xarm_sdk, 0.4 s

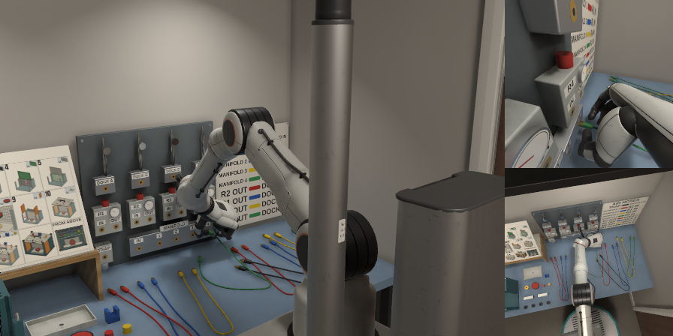R 842 -263 45, 51 -6 -86, -12 -99 0, 11, tips 24 44 155, 25 90 157, 9 61 102, -14 58 88, -31 57 79. Base. Camera -507 652 689, 75 -61 -25, -63 -77 -1
arm.set_servo_cartesian([841.7, -263.1, 44.7, -179.7, -30.7, -7.2])
arm.set_gripper_position(66)
arm.move_thumb(24.3, 43.8, 155.0)
arm.move_index(25.0, 89.9, 157.1)
arm.move_middle(9.3, 61.5, 102.1)
arm.move_ring(-14.4, 58.2, 87.6)
arm.move_little(-30.8, 56.6, 78.6)
base.move(0.0, 0.0, 0.0)

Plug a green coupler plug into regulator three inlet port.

arm.set_servo_cartesian([832.7, -261.6, 49.5, -179.8, -30.7, -7.2])
arm.set_gripper_position(62)
arm.move_thumb(24.2, 43.6, 155.0)
arm.move_index(25.0, 88.6, 157.0)
arm.move_middle(9.2, 61.5, 104.2)
arm.move_ring(-14.3, 57.9, 93.0)
arm.move_little(-29.8, 55.6, 83.6)
base.move(0.1, 0.0, 0.0)
